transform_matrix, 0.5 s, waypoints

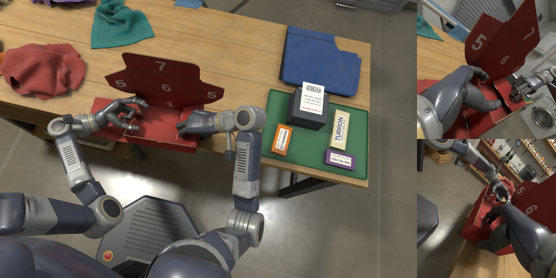R 428 -126 842, 0 19 -98, -5 98 19, 49, tips 15 16 124, 24 80 125, 7 80 125, -10 40 65, -21 39 59. L 442 58 853, -3 -98 -18, -99 5 -11, 65, tips 28 -11 125, 24 -90 126, 11 -91 125, -10 -40 65, -22 -40 58. Base. Camera 165 -202 1610, 33 3 -95, 23 -97 5
right matrix: -0.999 -0.047 0.000 0.428 -0.046 0.981 0.188 -0.126 -0.009 0.188 -0.982 0.842; gripper: 0.049; thumb: 0.015 0.016 0.124; index: 0.024 0.080 0.125; middle: 0.007 0.080 0.125; ring: -0.010 0.040 0.065; little: -0.021 0.039 0.059
left matrix: -0.115 -0.993 -0.029 0.442 -0.178 0.049 -0.983 0.058 0.977 -0.108 -0.182 0.853; gripper: 0.065; thumb: 0.028 -0.011 0.125; index: 0.024 -0.090 0.126; middle: 0.011 -0.091 0.125; ring: -0.010 -0.040 0.065; little: -0.022 -0.040 0.058
base: 0.000 0.000 0.000

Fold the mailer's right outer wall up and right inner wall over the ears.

right matrix: -0.999 -0.042 0.009 0.430 -0.042 0.992 -0.115 -0.131 -0.004 -0.116 -0.993 0.833; gripper: 0.043; thumb: 0.015 0.019 0.124; index: 0.024 0.079 0.125; middle: 0.006 0.077 0.125; ring: -0.010 0.040 0.062; little: -0.021 0.040 0.057
left matrix: -0.093 -0.995 -0.033 0.442 -0.163 0.047 -0.986 0.059 0.982 -0.086 -0.166 0.843; gripper: 0.071; thumb: 0.015 -0.004 0.125; middle: 0.006 -0.090 0.125; little: -0.021 -0.040 0.057
